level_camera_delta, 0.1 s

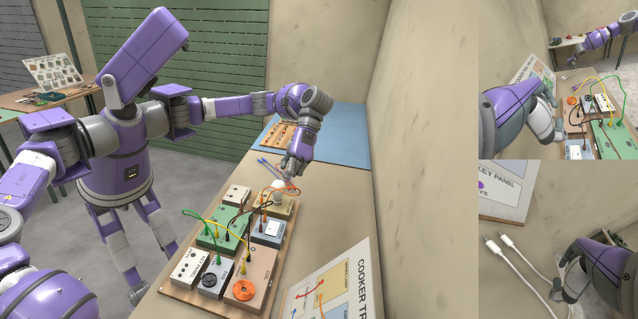R -164 663 102, -12 99 -5, 42 0 -91, 14, tips 17 27 106, 17 67 108, 6 43 74, -10 41 66. L 124 416 634, -37 93 2, 6 0 100, 13, tips 17 -27 107, 17 -67 108, 6 -43 74, -10 -40 66. Base. Camera 694, 0 50 86, 100 -1 0

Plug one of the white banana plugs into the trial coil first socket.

R500511500500500500499t500500500i500500501m500500500r500500500 L500500500t500500500i500500500m500500500r500500500 B500500500
